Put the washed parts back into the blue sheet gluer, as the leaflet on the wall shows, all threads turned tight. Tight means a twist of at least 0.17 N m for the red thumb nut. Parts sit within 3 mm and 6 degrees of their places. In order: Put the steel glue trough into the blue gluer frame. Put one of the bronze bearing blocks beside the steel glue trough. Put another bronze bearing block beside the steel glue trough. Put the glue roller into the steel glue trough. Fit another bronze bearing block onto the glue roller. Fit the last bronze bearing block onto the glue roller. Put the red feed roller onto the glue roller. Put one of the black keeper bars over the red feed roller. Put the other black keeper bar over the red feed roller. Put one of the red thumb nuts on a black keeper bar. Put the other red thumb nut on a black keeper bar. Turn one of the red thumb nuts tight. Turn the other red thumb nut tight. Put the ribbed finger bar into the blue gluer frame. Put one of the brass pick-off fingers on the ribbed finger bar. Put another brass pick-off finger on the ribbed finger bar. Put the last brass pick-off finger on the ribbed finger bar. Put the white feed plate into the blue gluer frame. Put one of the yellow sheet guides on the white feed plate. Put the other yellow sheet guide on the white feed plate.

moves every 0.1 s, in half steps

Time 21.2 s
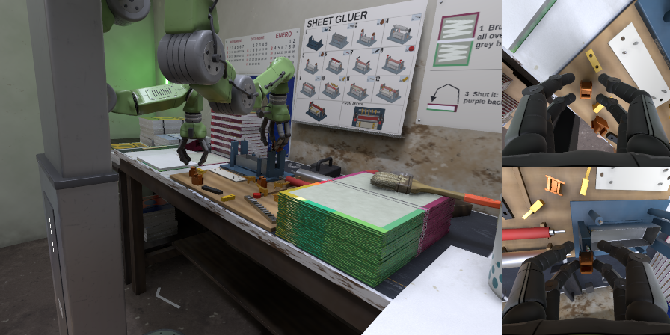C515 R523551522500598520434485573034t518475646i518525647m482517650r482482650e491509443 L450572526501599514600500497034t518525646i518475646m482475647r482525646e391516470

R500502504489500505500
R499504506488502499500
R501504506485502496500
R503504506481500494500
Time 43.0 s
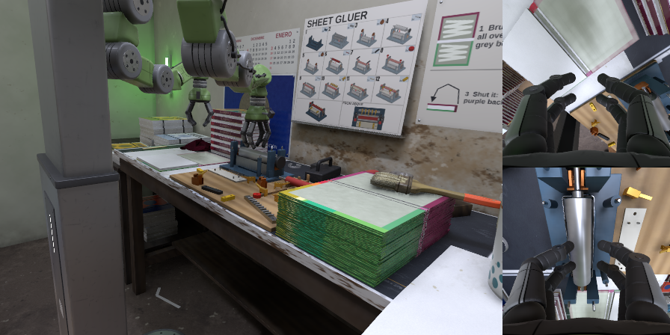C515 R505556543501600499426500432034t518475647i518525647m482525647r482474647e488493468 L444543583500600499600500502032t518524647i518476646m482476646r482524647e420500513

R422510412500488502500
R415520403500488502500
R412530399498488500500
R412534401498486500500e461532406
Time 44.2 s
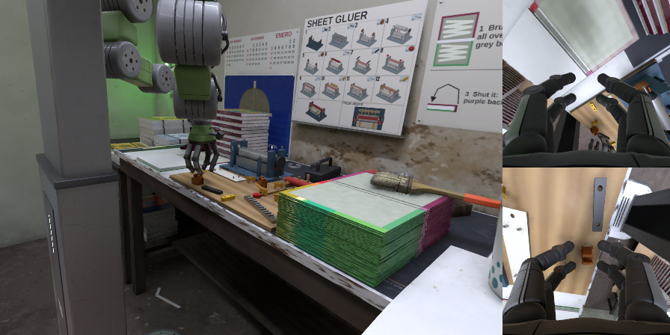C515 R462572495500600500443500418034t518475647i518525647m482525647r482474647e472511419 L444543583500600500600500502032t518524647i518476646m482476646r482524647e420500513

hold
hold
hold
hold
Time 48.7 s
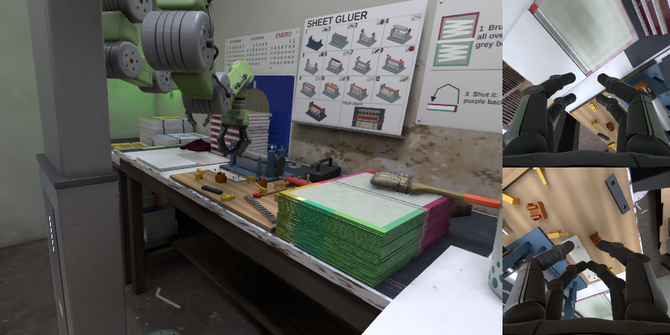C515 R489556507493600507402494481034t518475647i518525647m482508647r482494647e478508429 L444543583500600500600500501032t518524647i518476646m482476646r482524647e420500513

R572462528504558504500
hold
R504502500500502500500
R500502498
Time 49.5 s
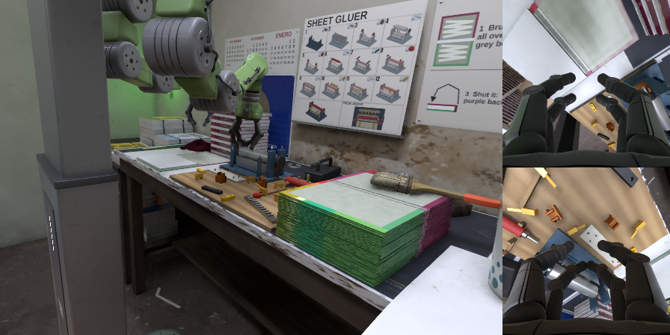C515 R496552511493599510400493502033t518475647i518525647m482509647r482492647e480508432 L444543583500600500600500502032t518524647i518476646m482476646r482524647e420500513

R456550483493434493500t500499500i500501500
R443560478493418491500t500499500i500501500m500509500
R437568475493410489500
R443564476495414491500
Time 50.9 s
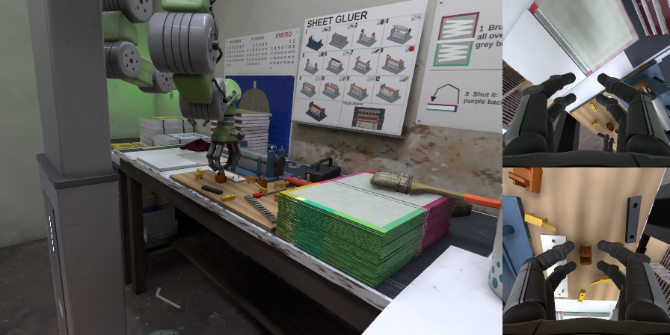C515 R480572504500600500430500428034t518475647i518525647m482525647r482475647e475512427 L444543583500600500600500502032t518524647i518476646m482476646r482524647e420500513

R504530500500500498500
R504536500
R504532500
R504520500
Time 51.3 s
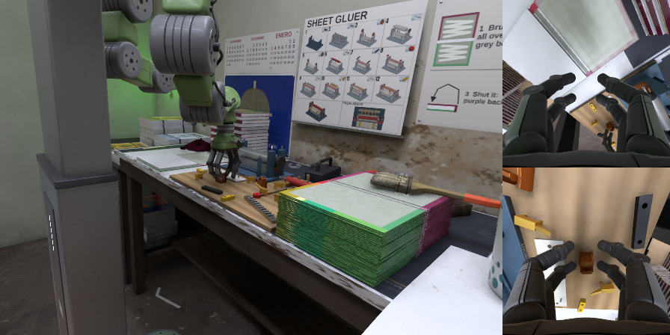C515 R480579504501600499430500428034t518475647i518525647m482525647r482475647e475514427 L444543583500600500600500502032t518524647i518476646m482476646r482524647e420500513

hold
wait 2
Rm500491501r500510501
hold
Rm500490501r500510501
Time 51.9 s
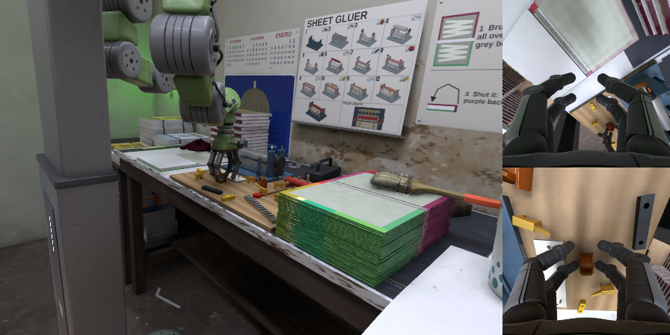C515 R480579504501600500430500428034t518475647i518525647m482520648r482481648e475514427 L444543583500600500600500502032t518524647i518476646m482476646r482524647e420500513

Rm500488499r500512499
Rm500488499r500513498
Rm500486498r500514497
Rm500486497
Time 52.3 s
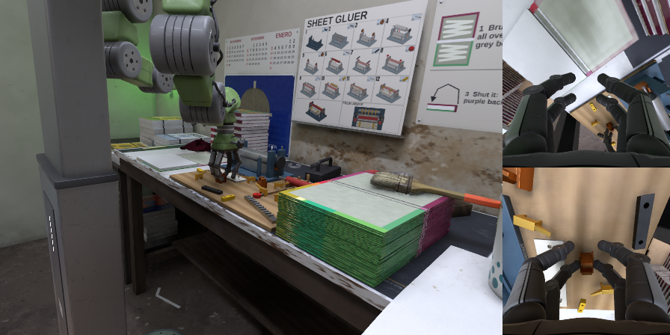C515 R480579504501600500430500428034t518475647i518525647m482518650r482483650e475514427 L444543583500600500600500502032t518524647i518476646m482476646r482524647e420500513

Rr500514496
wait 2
R502494500
R504482500500504500500
R517460506502516502500
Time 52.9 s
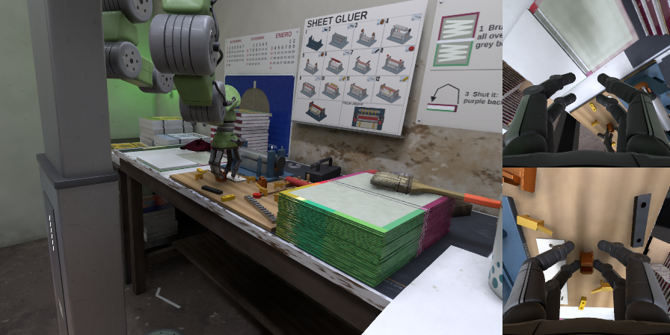C515 R481576504500600500429500430034t518475647i518525647m482518650r482483650e475514427 L444543583500600500600500502032t518524647i518476646m482476646r482524647e420500513

R534442512500532504500
R559428522503558506500
R578420530503580510500
R590416534505594511500e531472541
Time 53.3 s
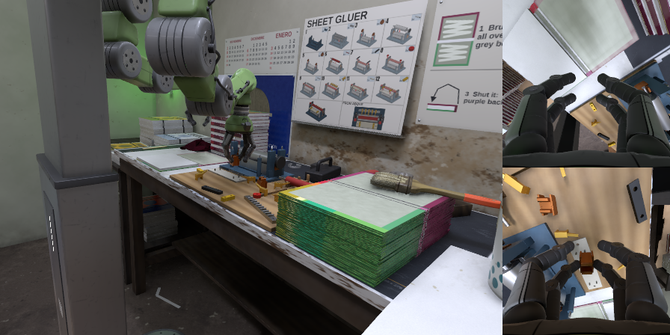C515 R493561509496600503405497468034t518475647i518525647m482518651r482483650e478510431 L444543583500600500600500502032t518524647i518476646m482476646r482524647e420500513

R592418534507596509500e533472543
R590418534509596507500e532474537
R588422532511594505500
R586440531511592505500
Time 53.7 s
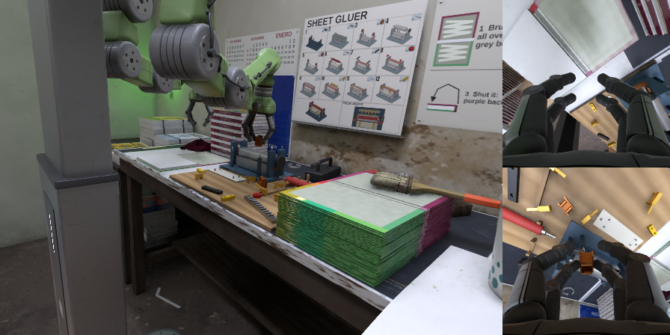C515 R511545516496599513406492534034t518475647i518525647m482518650r482483650e485505439 L444543583500600500600500502032t518524647i518476646m482476646r482524647e420500513

R580468529510586503500
R567496525510572501500
R553514520508554499500
R529532511504530500500
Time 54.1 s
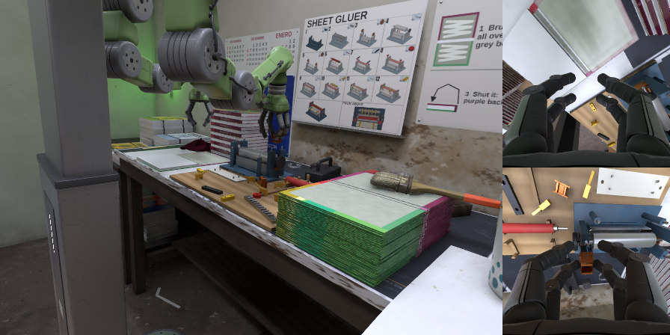C515 R523544521503598519431488572034t518475647i518525647m482518650r482483650e490507443 L444543583500600500600500502032t518524647i518476646m482476646r482524647e420500513

R511538505502512500500
R502530498
hold
hold
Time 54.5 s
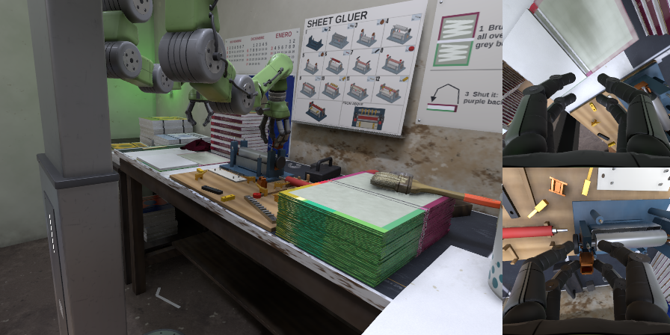C515 R523549522503598519433488573034t518475647i518525647m482518650r482483650e490509443 L444543583500600500600500502032t518524647i518476646m482476646r482524647e420500513

hold
hold
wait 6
R504506500502498502500
R504510502504498502500
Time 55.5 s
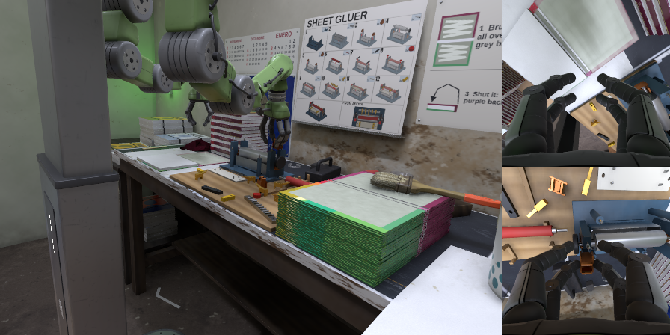C515 R524549522503598520433487573034t518475647i518525647m482518650r482483650e490509442 L444543583500600500600500502032t518524647i518476646m482476646r482524647e420500513

R504512500
R504510500500500502500
R502506500493500509500
R502500502487500513500
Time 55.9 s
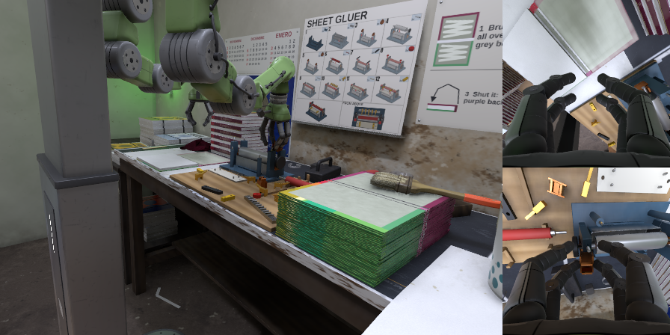C515 R523551522499598518433486573034t518475647i518525647m482518650r482483650e491509443 L444543583500600500600500502032t518524647i518476646m482476646r482524647e420500513

R502498504487500511500
R501502506491500505500
R499504506488500499500
R501504506485500494500
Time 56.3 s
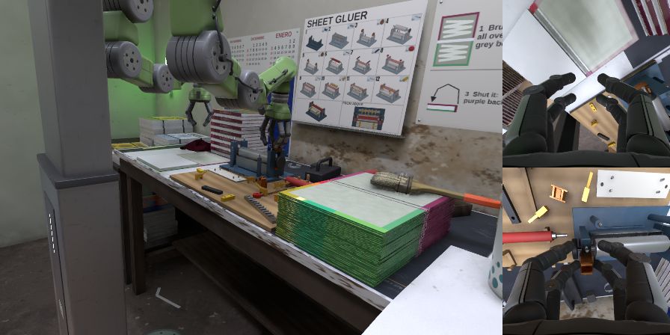C515 R523551523496600509433491574034t518475647i518525647m482518650r482483650e493506448 L444543584500600500600500502032t518524647i518476646m482476646r482524647e420500513

R501504506485502492500
R500506504487502491500
R502506504491500495500
R504506502496500500500
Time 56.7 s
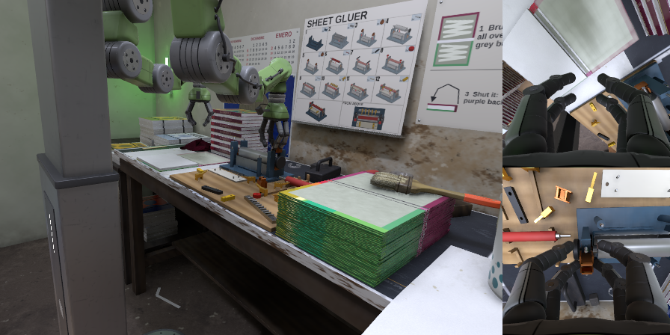C515 R523552524501600501433500575034t518475647i518525647m482518651r482483650e493503453 L444543584500600500600500502032t518524647i518476646m482476646r482524647e420500513

R506504499498500502500
hold
hold
hold
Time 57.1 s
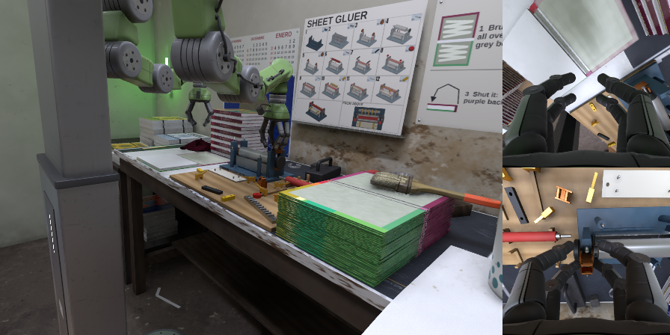C515 R523553523500600500434500575034t518475647i518525647m482518651r482483650e493503453 L444543583500600500600500502032t518524647i518476646m482476646r482524647e420500513

R502514500
R502528500
R502532500
R502524500
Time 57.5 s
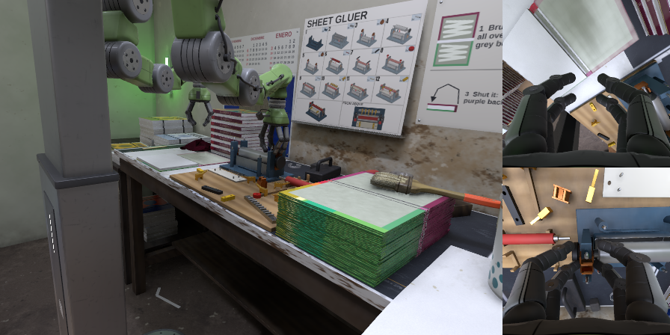C515 R523558523500600500434500575034t518475647i518525647m482518651r482483650e493504453 L444543583500600500600500502032t518524647i518476646m482476646r482524647e420500513

hold
R502506500
hold
R504502500
Rm500489497r500510497
Rm500496499r500503499
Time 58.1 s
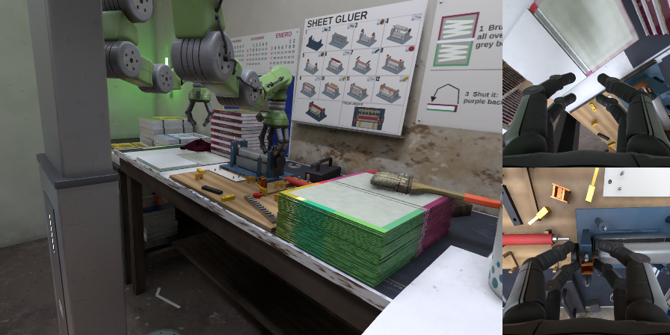C515 R523558524500600500434500575034t518475647i518525647m482518651r482483650e493505453 L444543583500600500600500502032t518524647i518476646m482476646r482524647e420500513

Rt500499500m500501500r500499500
Rt500498500i500502500r500498500
Rt500497500i500503500m500502499r500497500
Rt500497500i500504500m500502499r500496500
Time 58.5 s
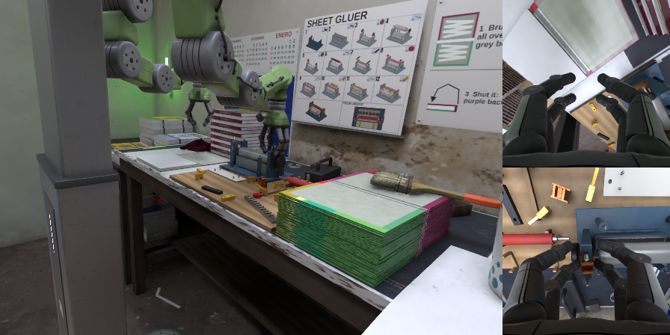C515 R523558524500600500434500575038t518473647i518527647m482521651r482483649e493505453 L444543583500600500600500502032t518524647i518476646m482476646r482524647e420500513

Rt500497500m500503499r500495500
Rt500499500i500501500r500494500
Rt500502500i500498500
Rt500504500i500497500r500496500
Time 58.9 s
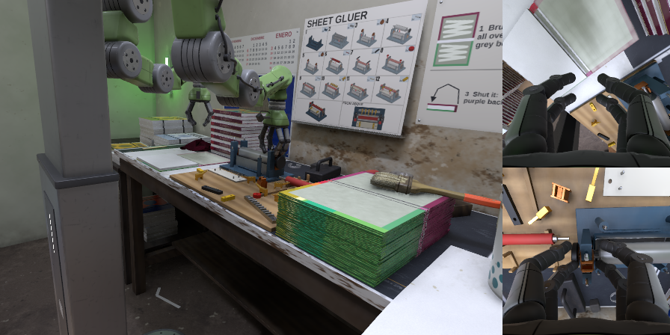C515 R523558524500600500434500575039t518472647i518528647m482523650r482478649e493505453 L444543583500600500600500502032t518524647i518476646m482476646r482524647e420500513

Rt500504500i500496500r500497501
Ri500497500
hold
R502498500 L506500497t500501500i500499500m500499500
R502478500i500499500 L525504487500498500500
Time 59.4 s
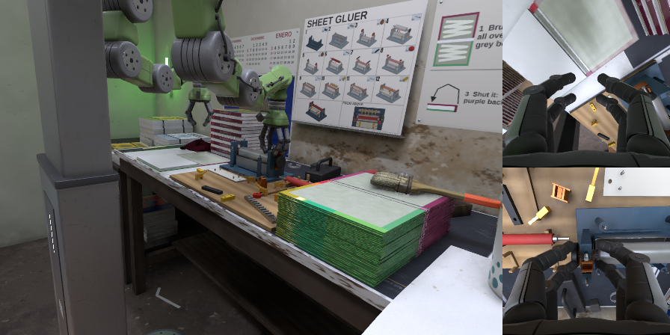C515 R523558524500600500434500575033t518476647i518525647m482523650r482477650e493505453 L444543583500600500600500502032t518524647i518476646m482476646r482524647e420500513

R504454498r500500499 L549508472502494500500
R512442485500504500500m500501498r500499498 L578512457504492502500
R522448465500512500500m500503497r500497497 L594514443504490502500
R541468433500522500500m500502498r500498498 L588518420504488500500
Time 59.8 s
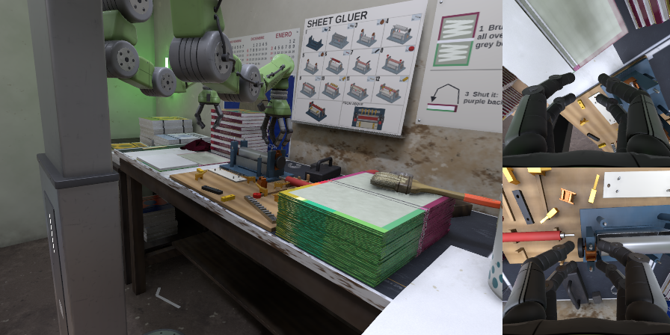C515 R525548521500600501436500577032t518476647i518524647m482524648r482476648e494502451 L458545576499600502600500507034t518525647i518475646m482475647r482524647e423503509

R558484405500532500500m500501499r500499499 L569518400504486500500
R566494386498538502500m500500499r500501499 L556520385504486500500
R567496380498540502500m500499499 L555518383504488500500
R569498380498540500500e501500437 L564520390504488502500
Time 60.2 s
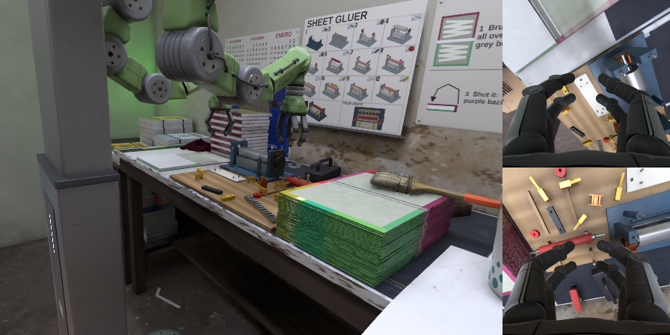C515 R537545499500600501457499590032t518476647i518524647m482524647r482476647e495504438 L471548554499600506599500516034t518525647i518475646m482475647r482524647e421509497

R571498381498540500500e499496442 L575522397504488502500
R571500383498540500500e500496450 L584522402504486500500
R571500383498540500500 L588522404502486500500
R574498385498540500500 L588518404502488500500
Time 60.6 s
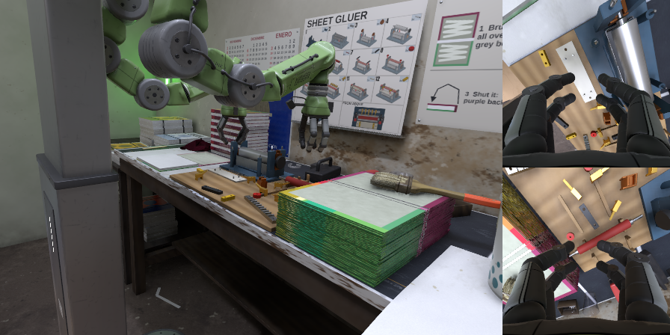C515 R550544475500600501484499599032t518476647i518524647m482524646r482476646e495504427 L486553533498600509597500525034t518525647i518475646m482475647r482524647e424513492

R578498385498540500500 L588518402504488502500
R580500384496540500500 L586524402504488502500
R580498386498540500500 L582532404502488500500
R570498388498540500500 L573554417502490500500
